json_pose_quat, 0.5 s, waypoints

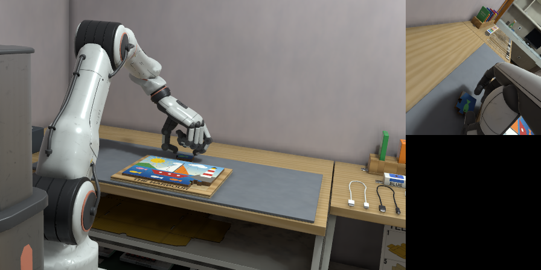R 713 -21 28, 0 -2 -100, 13 -99 2, 27, tips 24 33 155, 24 101 157, 9 62 105, -14 57 94, -30 56 85. Base. Camera -592 -445 434, 93 27 -24, 29 -95 8
{"arm": {"position": [0.713, -0.021, 0.028], "rotation": [0.008, 0.998, 0.064, -0.003], "gripper": 0.027, "thumb": [0.024, 0.033, 0.155], "index": [0.024, 0.101, 0.157], "middle": [0.009, 0.062, 0.105], "ring": [-0.014, 0.057, 0.094], "little": [-0.030, 0.056, 0.085]}, "base": [0.000, 0.000, 0.000]}

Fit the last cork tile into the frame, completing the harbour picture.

{"arm": {"position": [0.712, -0.022, 0.019], "rotation": [0.007, 0.998, 0.065, 0.001], "little": [-0.030, 0.055, 0.084]}}
